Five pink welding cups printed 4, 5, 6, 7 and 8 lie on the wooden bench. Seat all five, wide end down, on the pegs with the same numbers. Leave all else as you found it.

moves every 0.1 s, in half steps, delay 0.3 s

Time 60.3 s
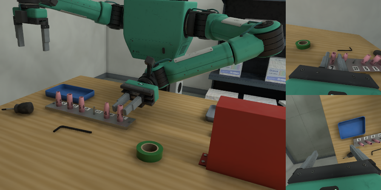C520 R410538468500600501589500454110e385493558 L486567414447525419416499554028e602518459

L510408518513500489500e517426510
L522408534524500484524e522408518
L530426551534500478500
L533442554538500476537
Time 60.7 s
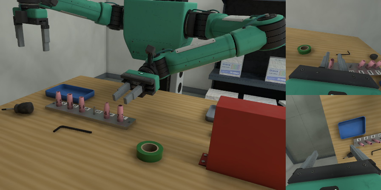C520 R410538468500600501589500454110e386494558 L486556415447526419416499554028e603511459

L527468549533500480500
L521488536524500487500
L511498521514500492500
L505498508505500496500
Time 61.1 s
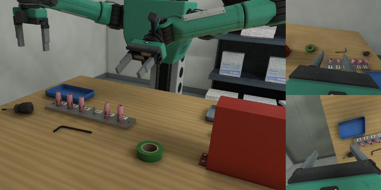C520 R410538468500600501589500454110e385493558 L492540423453549427416500554070e609492464

hold
hold
hold
hold
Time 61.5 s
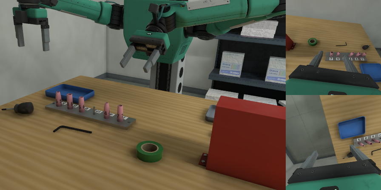C520 R410538468500600501589500454110e385493558 L495539428456560433416500554070e610488466

hold
hold
hold
hold
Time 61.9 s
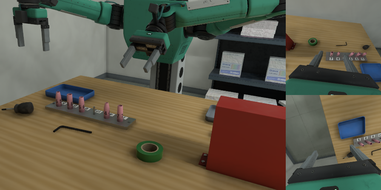C520 R410538468500600501589500454110e385493558 L495539428457560433416500554070e610487466

hold
hold
hold
hold
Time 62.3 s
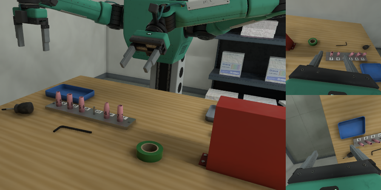C520 R410538468500600501589500454110e385493558 L495539428457560433416500554070e610487466

done
